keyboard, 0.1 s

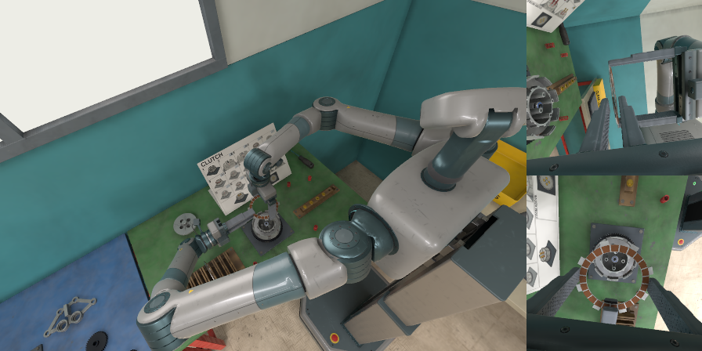R -61 828 482, -1 100 0, 53 0 -85, 114. L -109 838 450, 84 0 54, 0 -100 0, 16. Base. Camera 1065, -6 80 60, 100 8 0

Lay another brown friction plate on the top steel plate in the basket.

R> x10 L> a10 s7
